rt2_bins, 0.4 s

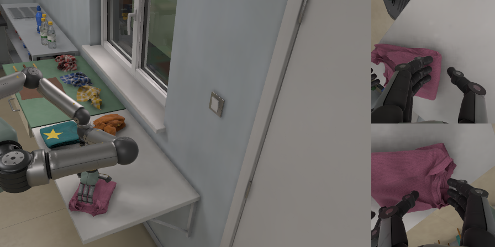R 414 -137 819, -11 -2 -99, -83 -55 10, 59, tips 0 -40 145, 23 37 147, 0 38 147, -23 38 147. L 492 -16 810, -13 -19 -97, 82 53 -22, 32, tips 0 39 145, 23 -10 147, 0 -10 147, -23 -10 147. Base. Camera -295 -1128 2049, 67 49 -55, 65 -75 12

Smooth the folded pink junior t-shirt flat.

0 128 128 128 128 128 128 134 128 128 128 128 128 128 128 128 128 128 128 128 127 126 120 128 128 128 192 128 128 128 128 128 128 128 128 128 128 128 128 128 128 128
